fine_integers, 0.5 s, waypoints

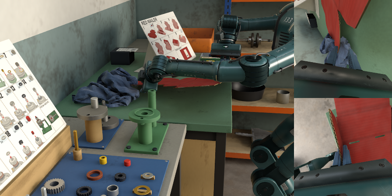R 354 209 118, 5 45 -89, 99 -10 0, 3. L 652 280 85, 46 -68 -57, -3 64 -77, 30. Base. Camera 309 1572 523, 23 -91 -34, -97 -24 -3
35402,20885,11843,-20717,-18671,-4886,265,65234,27978,8457,-3122,24468,-11464,2977,0,0,0

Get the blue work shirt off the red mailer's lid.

35398,20907,11858,-20613,-18695,-4932,0,66523,22343,7544,-3103,24356,-11599,2977,-3,-2,-1
